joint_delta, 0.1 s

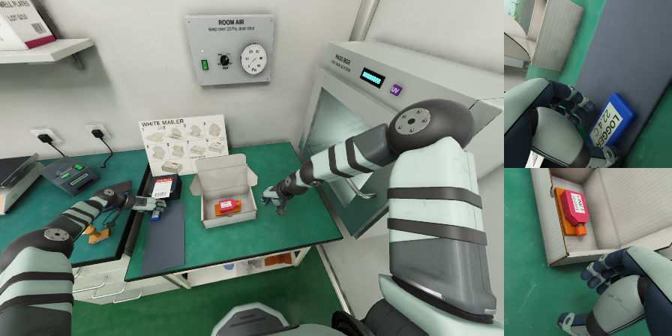R joints 131 21 18 116 8 3 -47, 469 -150 913, -13 -11 -99, 78 60 -17, 44, tips 13 11 104, 17 68 105, 3 68 105, -11 69 102. L joints 84 37 29 38 -24 -57 -114, 592 347 818, 28 -1 -96, 2 100 0, 47, tips 13 -9 105, 18 -69 105, 3 -69 105, -10 -69 102. Torso joints 757. Base. Camera 135 -12 1492, 69 -12 -72, -17 -99 0

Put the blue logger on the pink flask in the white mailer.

R500500500500500500500501t500499500i500500500m500500500r500500500 L478495516475502493497492t499496500i500505500m500505500r500505500 B500500500
